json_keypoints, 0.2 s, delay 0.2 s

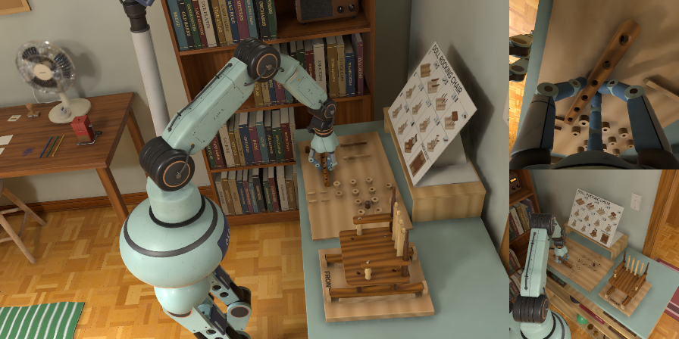R 438 331 30, 0 1 -100, 100 0 0, 14, tips 0 -21 146, 9 8 143, -8 8 144. Base. Camera 379 -1042 1165, -11 77 -63, 99 2 -15
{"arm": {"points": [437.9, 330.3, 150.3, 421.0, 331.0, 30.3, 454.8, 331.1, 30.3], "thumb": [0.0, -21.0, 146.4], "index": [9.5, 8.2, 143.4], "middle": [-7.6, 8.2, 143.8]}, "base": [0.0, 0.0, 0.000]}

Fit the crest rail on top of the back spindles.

{"arm": {"points": [441.0, 318.5, 196.1, 431.1, 319.2, 76.1, 451.1, 319.3, 76.1], "thumb": [0.0, -9.0, 141.8], "index": [4.4, 2.2, 140.0], "middle": [-1.6, 1.1, 139.5]}}
